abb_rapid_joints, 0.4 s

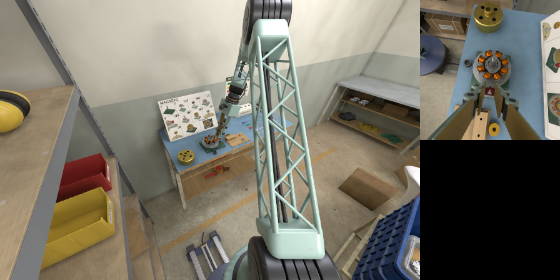R joints 30 49 90 22 54 45, 780 -312 82, -1 34 -94, 100 0 0, 23. Torso joints 165. Base. Camera 55 168 745, 67 -37 -64, -49 -87 0
MoveAbsJ [29.6,49.1,89.6,21.5,53.8,45.5], vmax, fine, tool0;
g_MoveTo 22.7;
Set_torso [164.8];
Set_base [0.0,0.0,0.0];

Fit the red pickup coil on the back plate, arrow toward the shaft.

MoveAbsJ [28.1,49.1,89.2,16.9,53.5,51.0], vmax, fine, tool0;
g_MoveTo 0.4;
Set_base [0.1,0.0,0.0];
